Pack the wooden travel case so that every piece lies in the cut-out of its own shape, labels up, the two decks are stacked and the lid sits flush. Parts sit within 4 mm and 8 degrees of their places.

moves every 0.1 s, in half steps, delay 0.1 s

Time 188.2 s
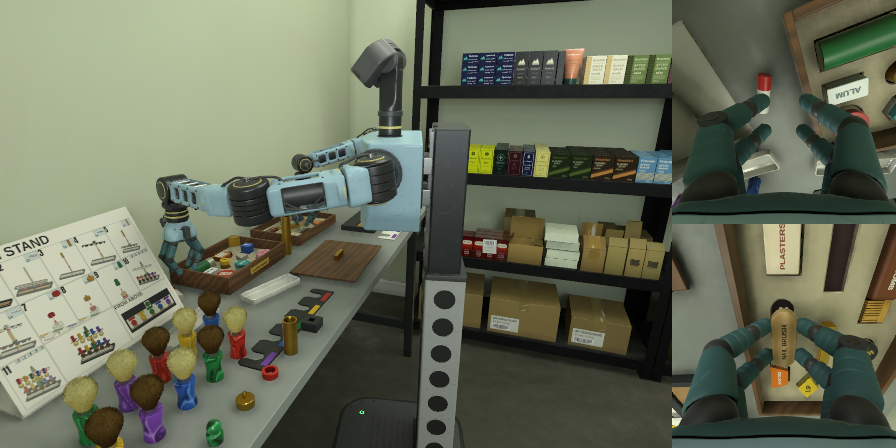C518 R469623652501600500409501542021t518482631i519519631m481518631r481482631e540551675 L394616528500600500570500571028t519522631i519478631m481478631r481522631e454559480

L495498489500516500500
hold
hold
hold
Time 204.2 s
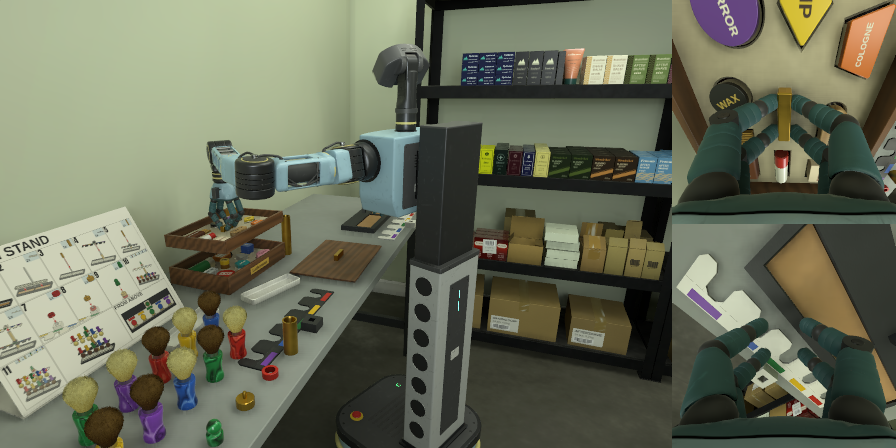C518 R544619669500600500450500587030t518477631i519523631m481523631r481477631e617549691 L416604569501600500592499460007t518512630i519489631m481489631r481512630e453550502

L504542498
hold
hold
hold
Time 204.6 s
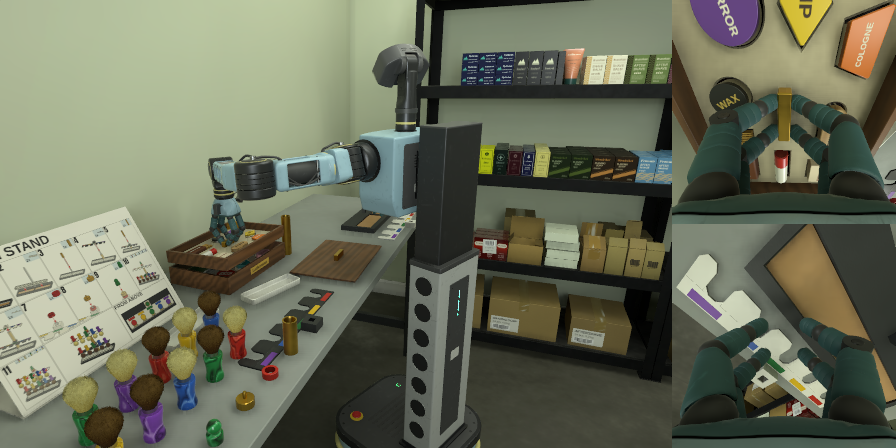C518 R544619669500600500450500587030t518477631i519523631m481523631r481477631e617549691 L416612569501600500592499460007t518512630i519489631m481489631r481512630e453551502

hold
hold
hold
L506492501
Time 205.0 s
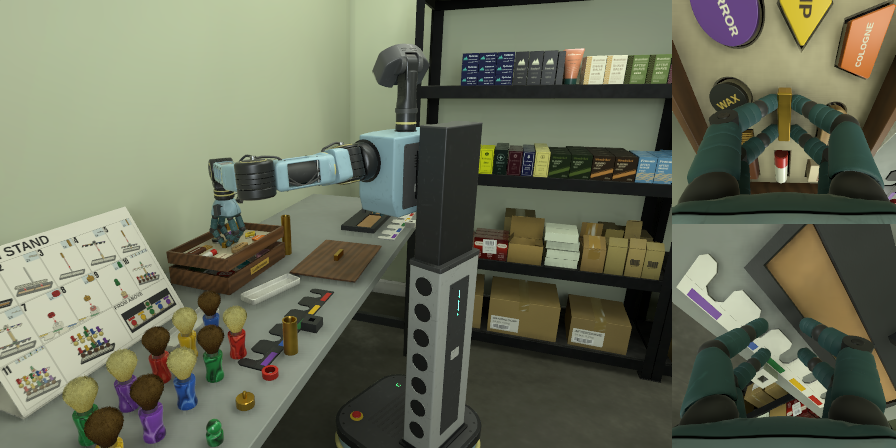C518 R544619669500600500450500587030t518477631i519523631m481523631r481477631e617549691 L416612569501600500592499460007t518512630i519489631m481489631r481512630e453551502

L506490503
hold
hold
hold
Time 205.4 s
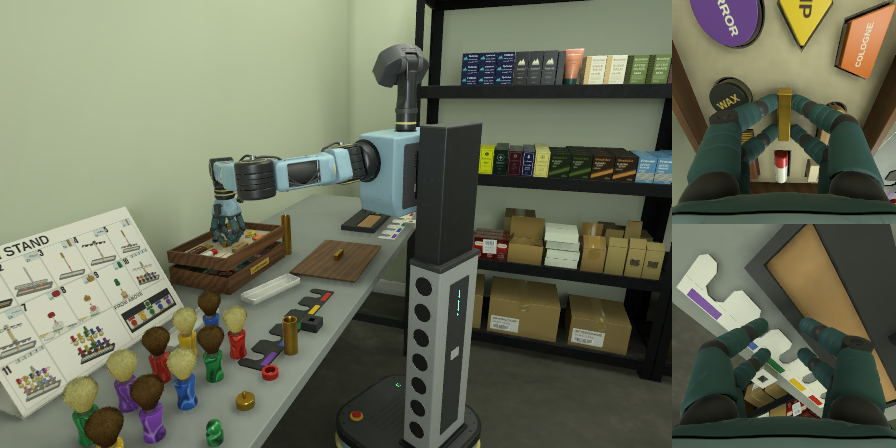C518 R544619669500600500450500587030t518477631i519523631m481523631r481477631e616549691 L417611569501600500592500460007t518512630i519489631m481489631r481512630e453551502

L504494500
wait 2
L502498502503500506500
L500502502507500509500
L502506502
L504508500
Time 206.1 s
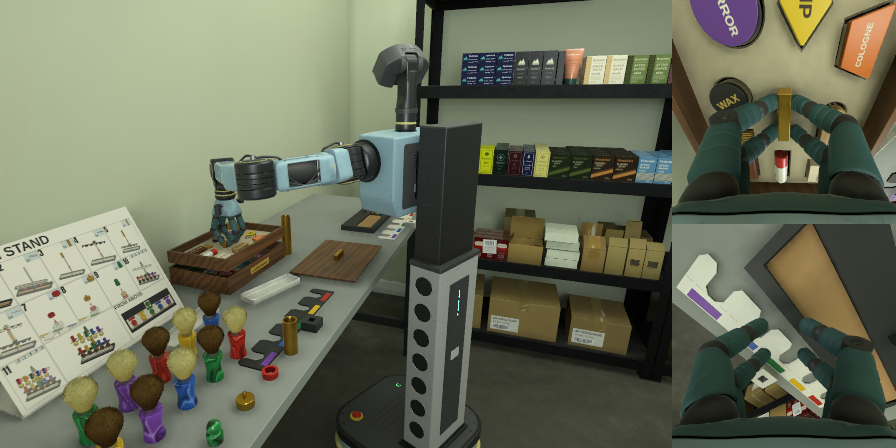C518 R544619669500600500450500587030t518477631i519523631m481523631r481477631e617549691 L416612569498600502592503460007t518512630i519489631m481489631r481512630e454550501

hold
L505500495
L505496493
L507494489
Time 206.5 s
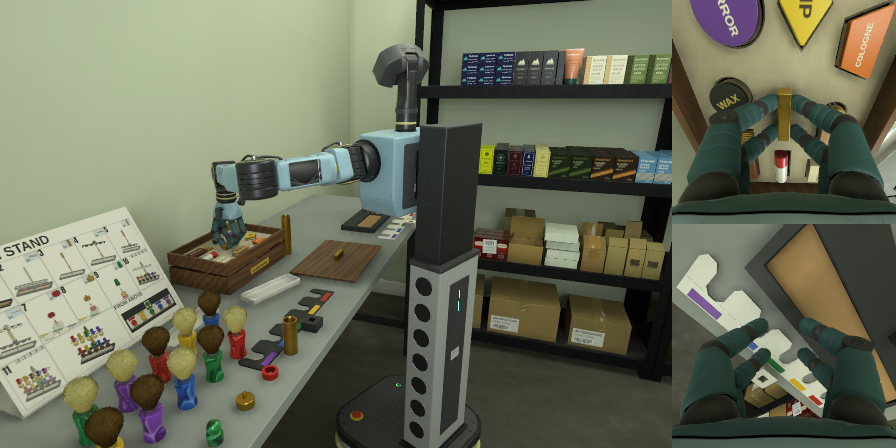C518 R544619669500600500450500587030t518477631i519523631m481523631r481477631e617549691 L416614569497600503592504460007t518512630i519489631m481489631r481512630e454550500

L507494491m499540468r499461470
L507496493t501475485m499540468r499461470
L505498495498500500500
L504502498
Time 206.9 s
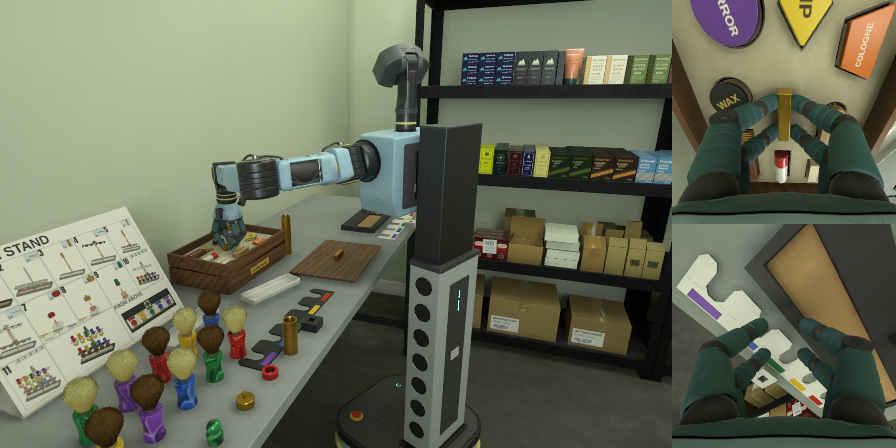C518 R544619669500600500450500587030t518477631i519523631m481523631r481477631e617549691 L417614568497600503592504460007t519512630i519489631m481489631r481512630e455550499

L502504500496500499500
L502504504
L501502506496500499500
L501500506498500498500
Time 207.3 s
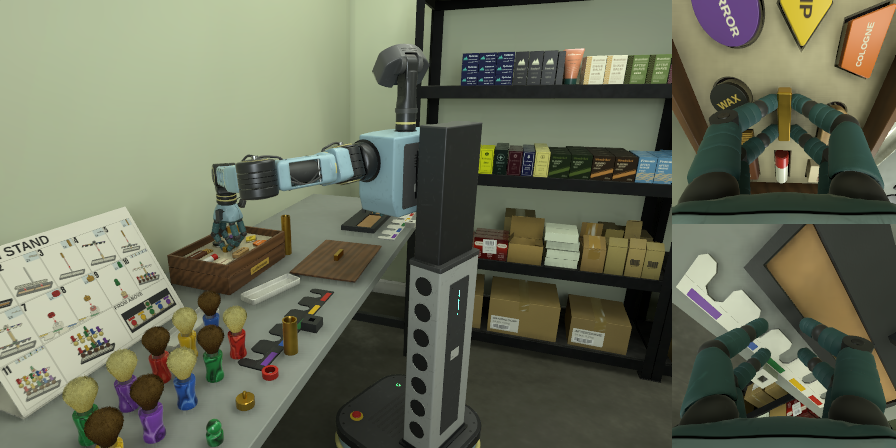C518 R544619669500600500450500587030t518477631i519523631m481523631r481477631e617549691 L417615568497600502592503460007t519512630i519489631m481489631r481512630e455550500

hold
L502496502
L504496500
Lt499475486i499540467
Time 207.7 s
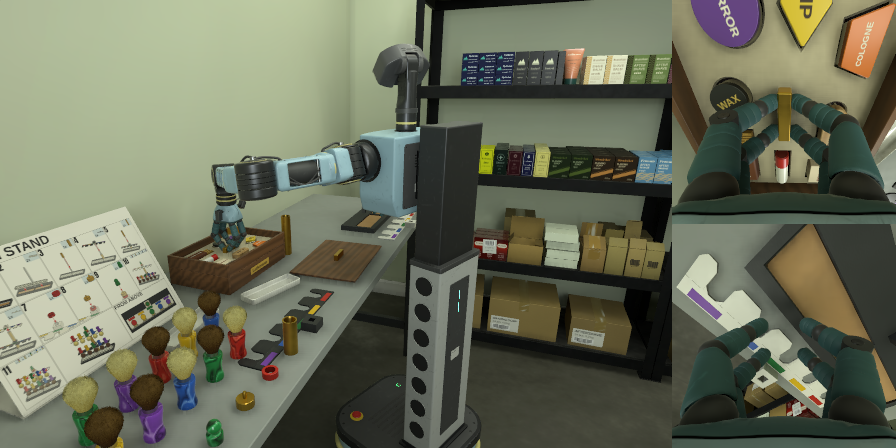C518 R544619669500600500450500587030t518477631i519523631m481523631r481477631e616549691 L417616569498600500592502460007t519512630i519489631m481489631r481512630e454551501

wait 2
L504500500t500487494i500524487m500523487r500478488
L504498500t501500500i500500501m500501500r500501500
Lt501502500i500498500m500498500r500502500
Lt500504500i500496500m500496500r500504500
Lt500511500i500488499m500488499r500510500
L502498500t499518500i500481498m500481499r500517500
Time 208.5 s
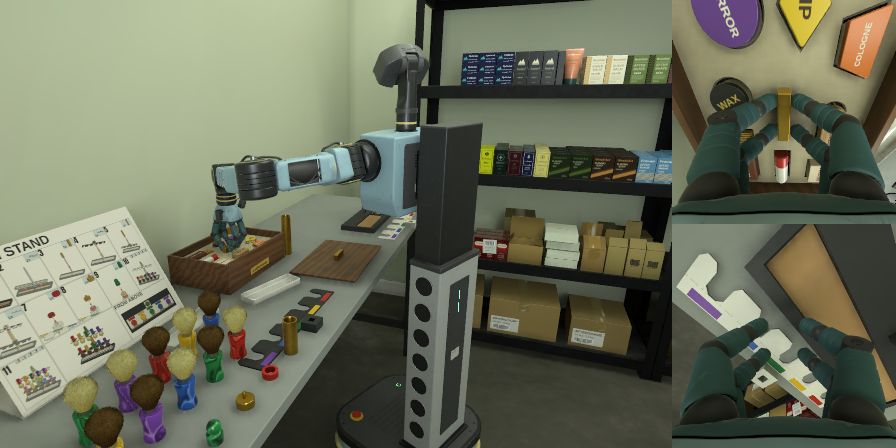C518 R545619669500600500450500587030t518477631i519523631m481523631r481477631e616549691 L417616569498600501592502460013t519515630i519486632m481486631r481515630e454551501

Lt500513501i500484500m500484500r500514501
L502494498i500491500m500491500r500509500
L502478500i500498500m500498500r500503500
L502458500
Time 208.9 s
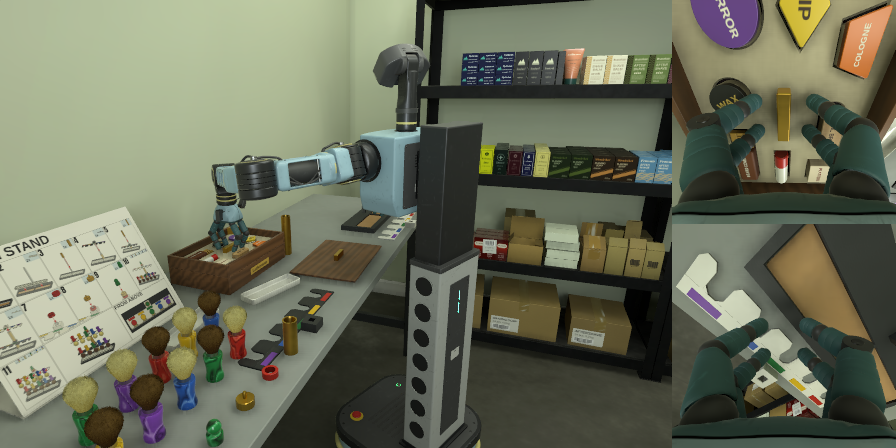C518 R545619669500600500450500587030t518477631i519523631m481523631r481477631e616549691 L417616569498600501592502460044t519530631i519470631m481470631r481529631e454551501

L509436505
L520424512500498498500
L546428531
L571442552t499495500i500504500m500505500r500495500
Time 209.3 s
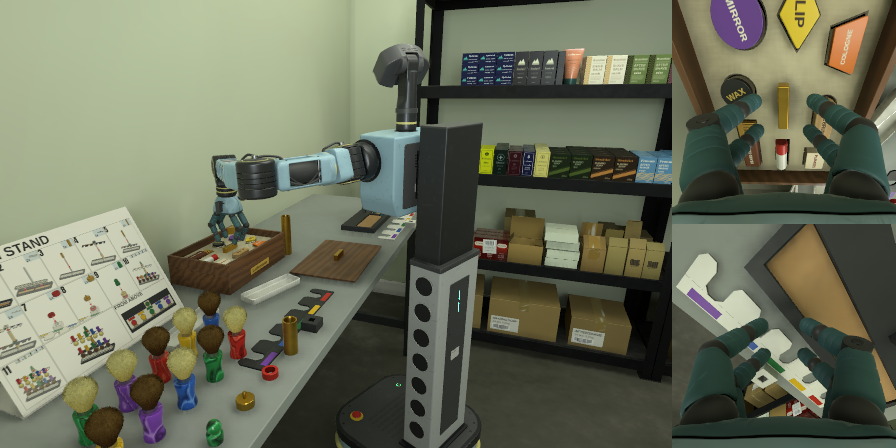C518 R545619669500600500450500587030t518477631i519523631m481523631r481477631e616549691 L418606570498600501592502461044t519530631i519470631m481470631r481530631e454550501

L595456569498498496500
L608464579t500495500i500504500
L615466583500496496500t500495500i500504500m500504500r500495500
L619468584500496498500i500504500m500504500
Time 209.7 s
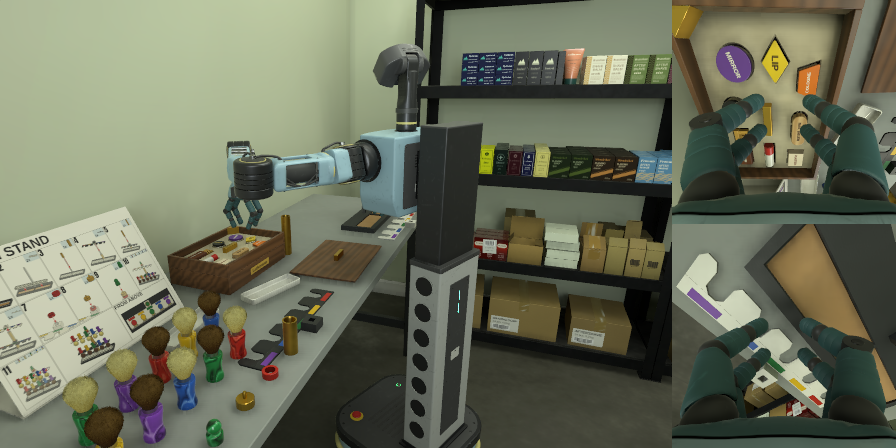C518 R545619669500600500450500587030t518477631i519523631m481523631r481477631e616549691 L432599580499600500592501461036t519525631i519473631m481474631r481525631e449551507

L621476586t500499500i500501500m500501500r500499500
L623482586500496500500t500492498i500512497m500512497r500488497e455496594
L622490588t500499500i500502500m500502500r500499500e457490606
L621494586500496498500t500493499i500509498m500510498r500490498e464490617
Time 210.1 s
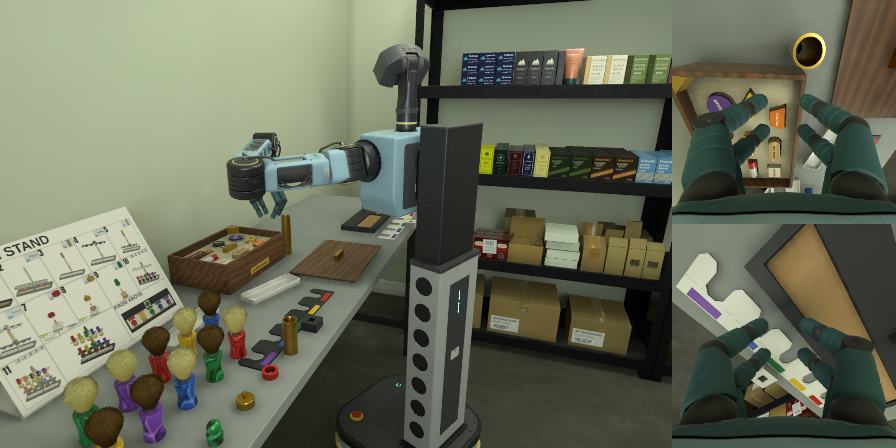C518 R545619669500600500450500587030t518477631i519523631m481523631r481477631e616549691 L448596592499600500593500463029t519522631i519477630m481477631r481522631e444553517

L619500584t500503501i500497501m500497501r500504501
L612506579i500497501
L595530567502498500500
L575556551502498500500m500497501
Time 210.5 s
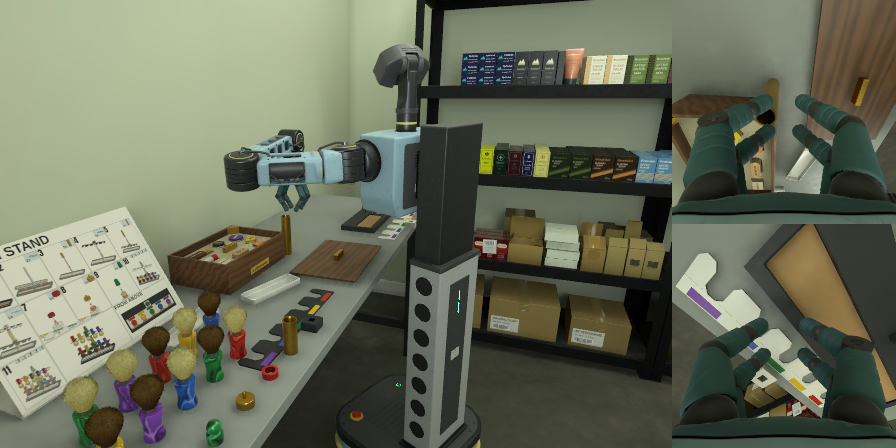C518 R545619669500600500450500587030t518477631i519523631m481523631r481477631e616549691 L468596607500600499594500465025t519520631i519480630m481480630r481520630e438552540

L555584538t500501500
L541600525502498498500
L530594518
L522578511
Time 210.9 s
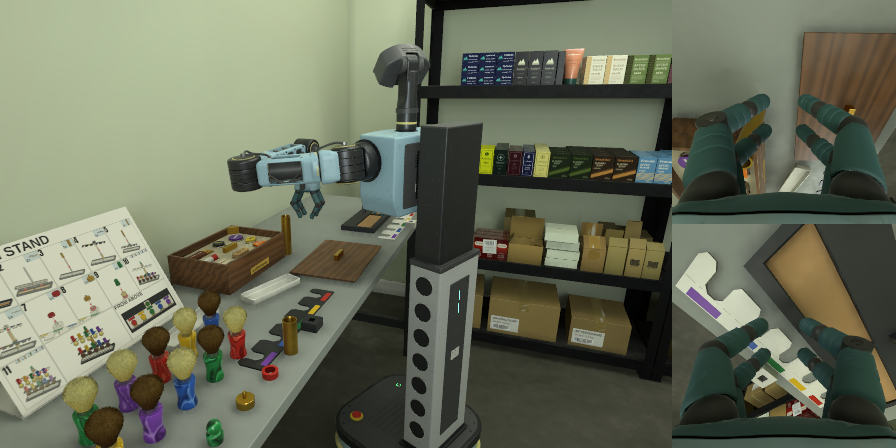C518 R545619669500600500450500587030t518477631i519523631m481523631r481477631e616549691 L476608613500600499594500466027t519522631i519478631m481478631r481521631e439558548

L513550506
hold
hold
hold
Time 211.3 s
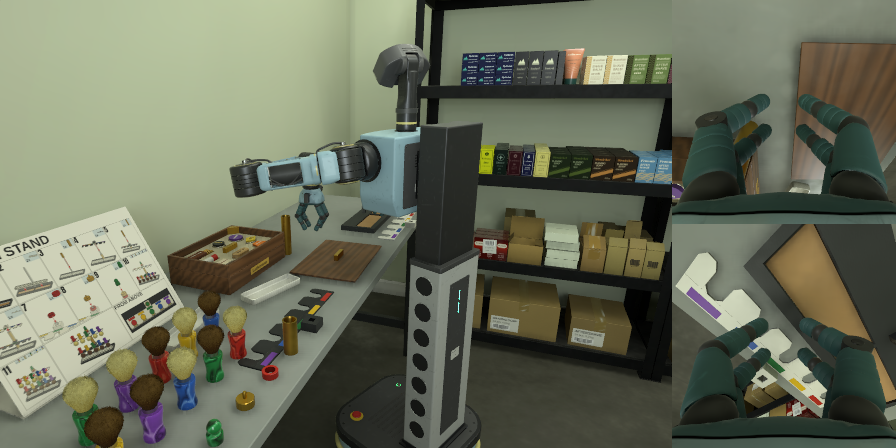C518 R545619669500600500450500587030t518477631i519523631m481523631r481477631e617549691 L478616615500600500594500466028t519522631i519478631m481478631r481522631e439561549

hold
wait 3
L498500496
hold
hold
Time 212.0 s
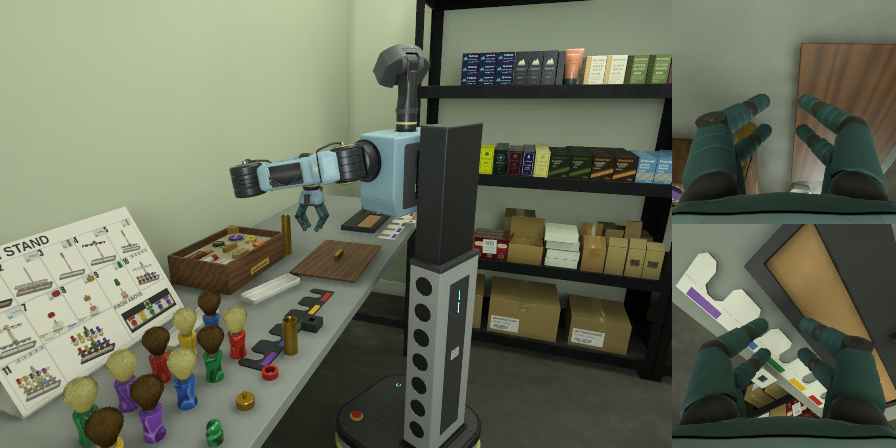C518 R545619669500600500450500587030t518477631i519523631m481523631r481477631e617549691 L478616615500600500594500466027t519522631i519478631m481478631r481522631e439561549

L500500498
hold
hold
B496501500
B485502500
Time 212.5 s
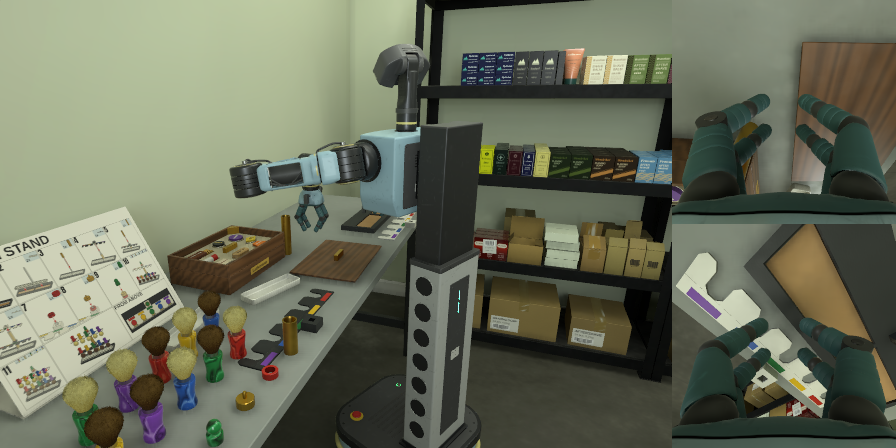C518 R545619669500600500450500587030t518477631i519523631m481523631r481477631e617549691 L478616615500600500594500466027t519522631i519478631m481478631r481522631e439561548

B469504500
B455506499
B445508499
B442508499
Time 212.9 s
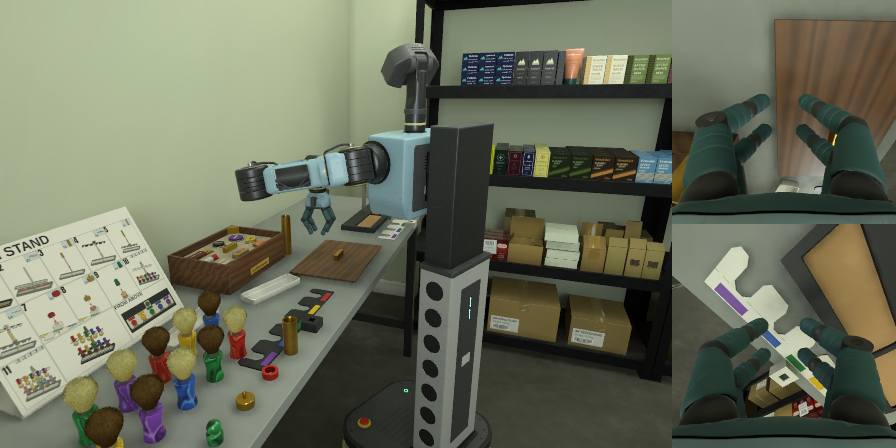C518 R555619655500600500450500587030t518477631i519523631m481523631r481477631e627549677 L488616601500600500594500466028t519522631i519478631m481478631r481522631e449561535

B444508500
B453506500
B465505500
B481502499
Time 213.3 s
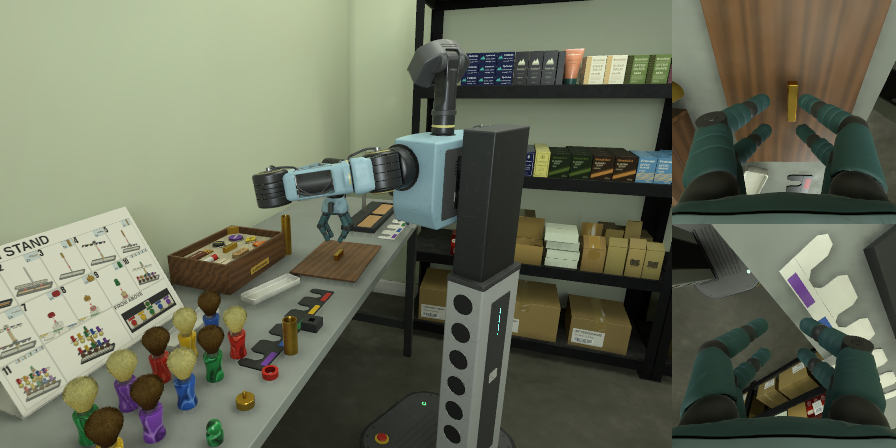C518 R566619640500600500450499587030t518477631i519523631m481523631r481477631e637549664 L500616586500600500594500466028t519522631i519478631m481478631r481522631e459561522

hold
hold
hold
hold
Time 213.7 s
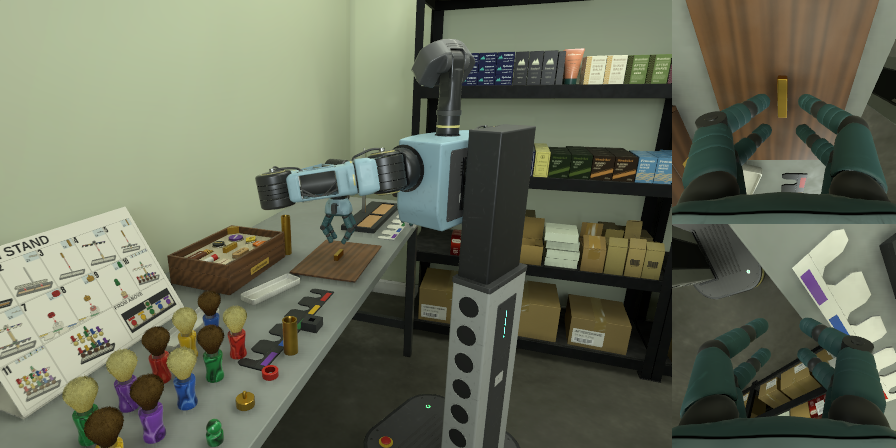C518 R568619639500600500450500587030t518477631i519523631m481523631r481477631e640549660 L501616585500600500594500466028t519522631i519478631m481478631r481522631e462561518

hold
hold
hold
hold
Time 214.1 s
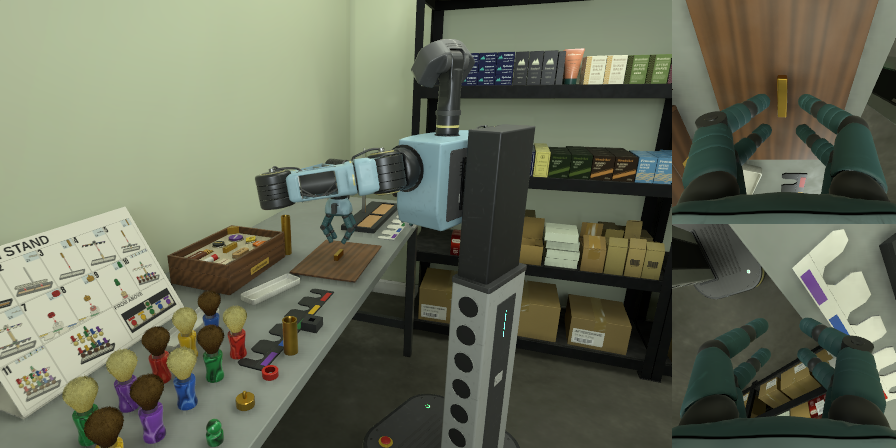C518 R568619638500600500450500587030t518477631i519523631m481523631r481477631e640549660 L501616584500600500594500466028t519522631i519478631m481478631r481522631e462561518

L500512500
L500524498
L500534496
L500540496
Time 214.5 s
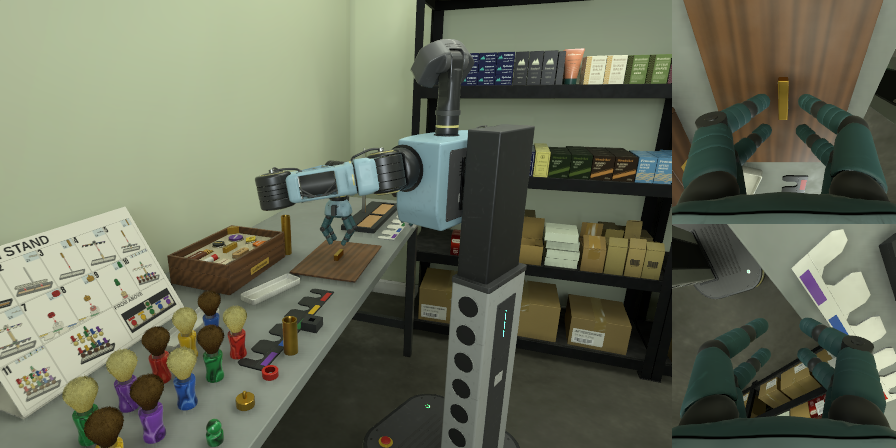C518 R568619638500600500450500587030t518477631i519523631m481523631r481477631e640549660 L501618584500600500594500466028t519522631i519478631m481478631r481522631e462562518

L498544496
L498546498
L500540498
L502534498t500495500i500504500m500505500r500496500
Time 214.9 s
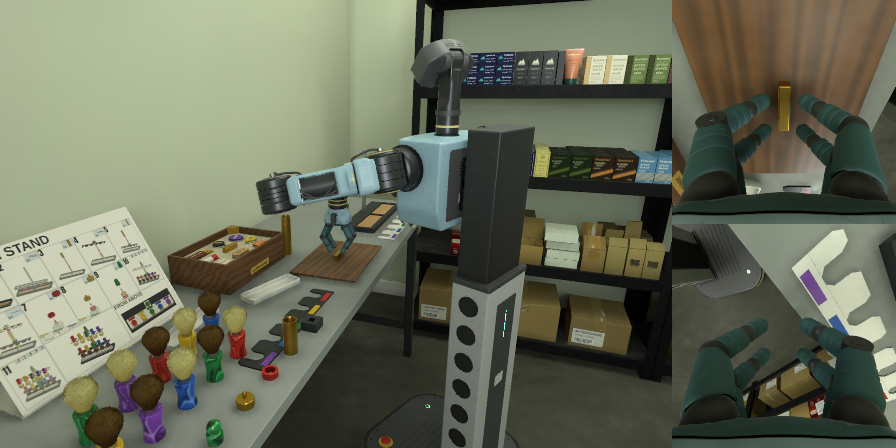C518 R568619638500600500450500587030t518477631i519523631m481523631r481477631e640549660 L501626584500600500594500466028t519522631i519478631m481478631r481522631e463565518

L502522498
L502516498t500495500
L500508498t500495500i500504500m500505500r500496500
Lt500495500i500504500m500505500r500496500
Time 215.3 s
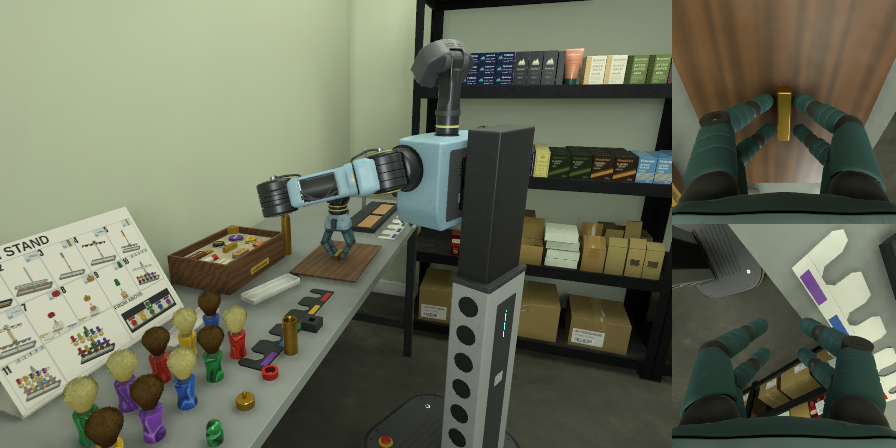C518 R568619638500600500450500587030t518477631i519523631m481523631r481477631e640549660 L501629584500600500594500466019t519517631i519482631m481483631r481518631e463566518

Lt500495500i500504500m500505500r500496500
Lt500499500i500504500m500505500r500496500
Lt500501500i500504501m500501500r500496501
Li500504501
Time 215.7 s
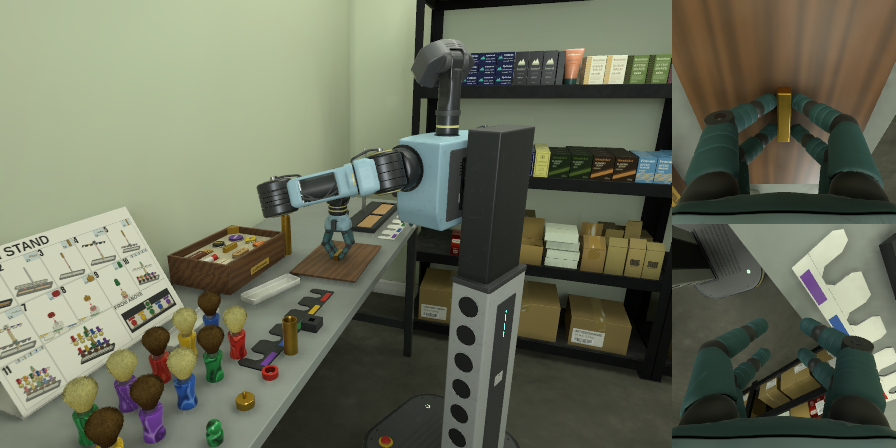C518 R568619638500600500450500587030t518477631i519523631m481523631r481477631e640549660 L501629584500600500594500466012t519514631i519486631m481486632r481514631e463566518

Lt500493497i500507497m500509496r500493497
Lt500481492i500524487m500526487r500476487
Lt500472484i500537473m500539473r500462473
L502492498t500471482i500540469m500541468r500459469
L502478498i500539470
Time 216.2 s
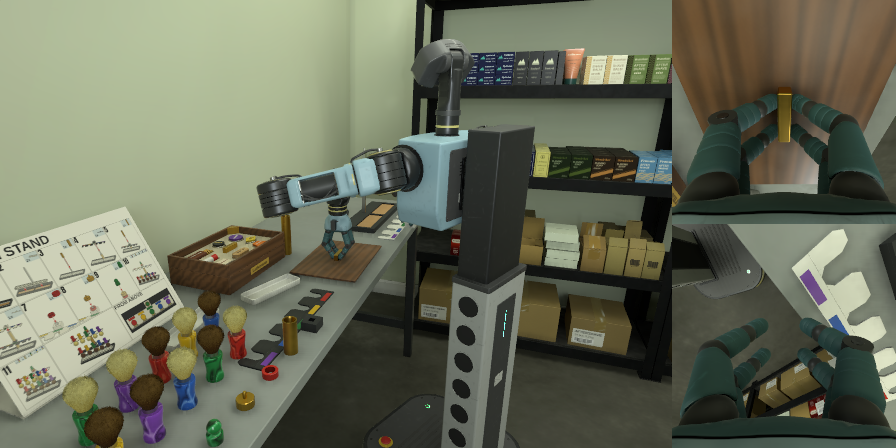C518 R568619638500600500450500587030t518477631i519523631m481523631r481477631e640549660 L501629584500600500594500466007t519512630i519489630m481489631r481512631e463566518

L500456498m500540469r500461470
L498424498
L492390497
L475372495
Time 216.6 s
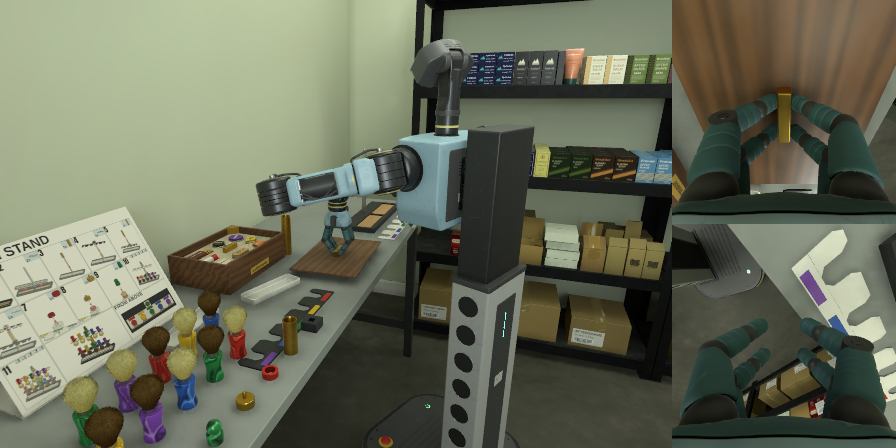C518 R568619638500600500450500587030t518477631i519523631m481523631r481477631e640549660 L500622584500600500594500466007t519512630i519488630m481489631r481512631e462563517

L454366489
L436368486
L421376483500502500500
L409396481
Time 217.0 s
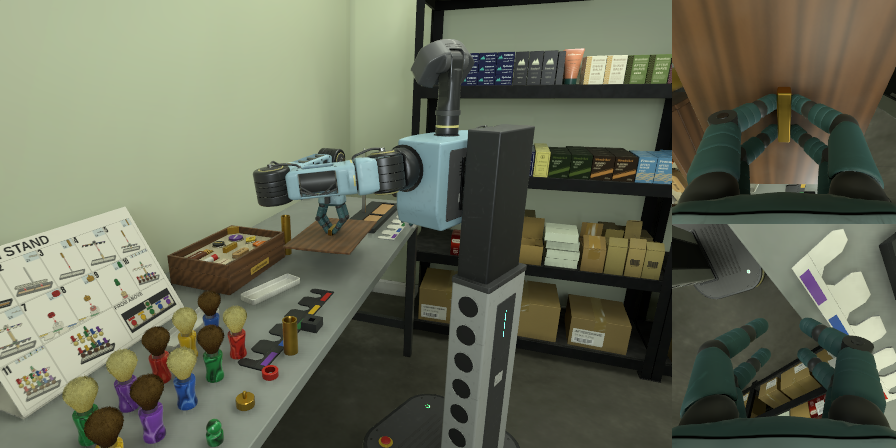C518 R568619638500600500450500587030t518477631i519523631m481523631r481477631e640549660 L495605583500600500594500466007t519511630i519488630m481489631r481512630e461557514

L395422481
L378450477500502500500
L366470474
L357482471500504502500
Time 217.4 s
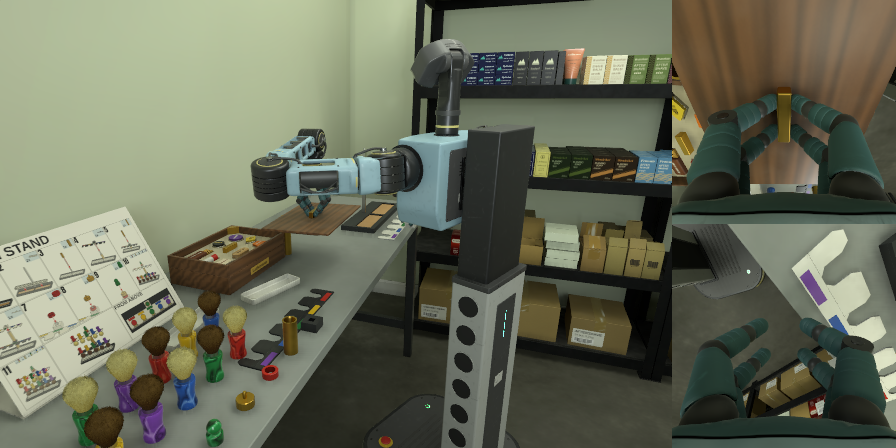C518 R568619638500600500450500587030t518477631i519523631m481523631r481477631e640549660 L480592580501600500594499465007t519511630i519488630m481489631r481512630e461552507

L355488471e502490468
L353490470500504502500
L353490472
L353488470500502502500
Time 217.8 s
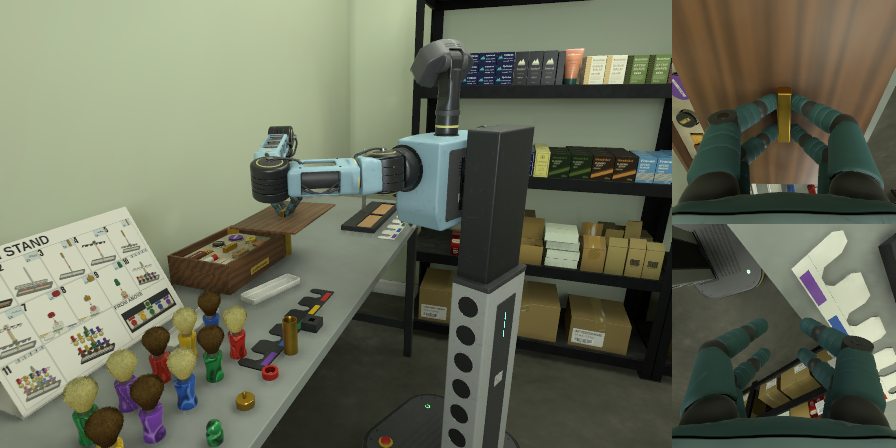C518 R568619638500600500450500587030t518477631i519523631m481523631r481477631e640549660 L458590576501600500593499463007t519511630i519488630m481489631r481512630e462551501

L353490472500502502500
L357490471500504504500
L362492473
L382502476
